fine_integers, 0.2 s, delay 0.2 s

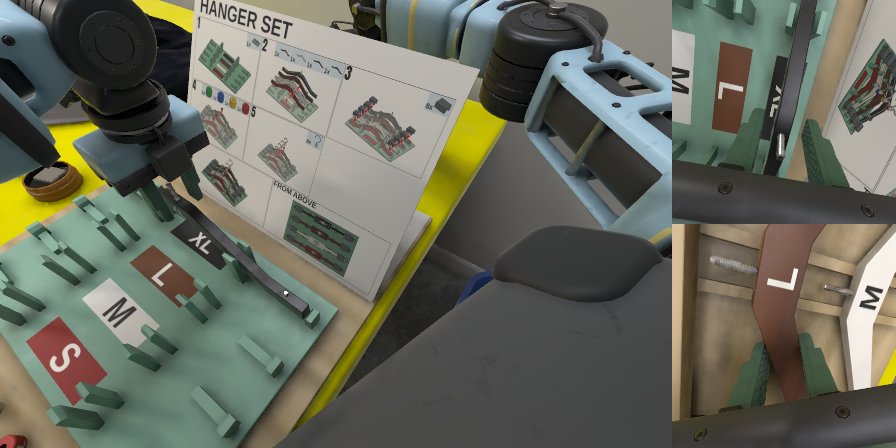R 723 -475 46, 18 -18 -97, 72 -65 25, 29. L 558 -19 116, 9 5 -99, 35 -94 -1, 36. Base. Head -34 52. Camera 218 -42 411, 51 -34 -79, -56 -83 0
72326,-47491,4574,26502,11761,1289,2881,55842,-1860,11560,-30554,-5527,-1524,3623,0,0,0,-5910,9087

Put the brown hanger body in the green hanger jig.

72054,-47075,7626,26497,11757,1293,90,55868,-1845,14884,-30720,-5575,-1623,3623,-2,3,-3,-5908,9087
